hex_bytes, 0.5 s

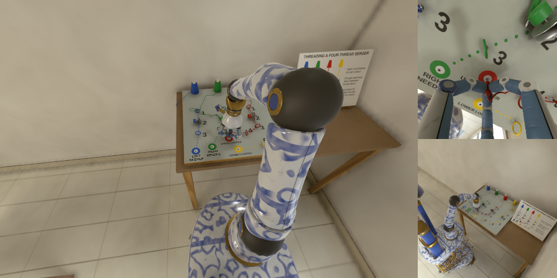R 100 560 470, -1 100 1, 97 0 24, 6, tips 0 -10 132, 10 6 132, -10 6 132. Base. Head -6 51. Camera 1366, 0 78 62, 100 0 0

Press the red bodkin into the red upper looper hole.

7FF800839800800800FFF800800800800800800800800800800800800800800
